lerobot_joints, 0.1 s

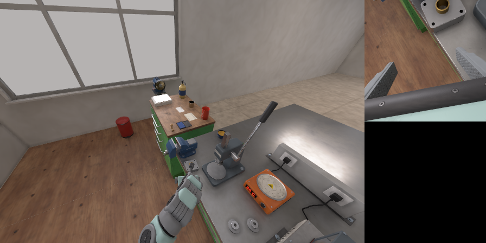R joints 10 5 -29 28 -40 -32 -43, 689 106 110, 48 22 -85, 34 -94 -5, 110. Torso joints 413. Base. Camera 304 23 875, 77 21 -61, 26 -96 0
{"j1.pos": 9.7, "j2.pos": 5.5, "j3.pos": -29.2, "j4.pos": 28.2, "j5.pos": -40.3, "j6.pos": -32.4, "j7.pos": -43.0, "grip.pos": 100, "t1.pos": 412.8, "forward.pos": 0.0, "left.pos": 0.0, "turn_left.pos": 0.0}

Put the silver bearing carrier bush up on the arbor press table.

{"j1.pos": 20.7, "j2.pos": 4.8, "j3.pos": -29.1, "j4.pos": 26.6, "j5.pos": -28.1, "j6.pos": -30.5, "j7.pos": -52.7, "grip.pos": 100, "t1.pos": 412.8, "forward.pos": 0.0, "left.pos": 0.0, "turn_left.pos": 0.0}
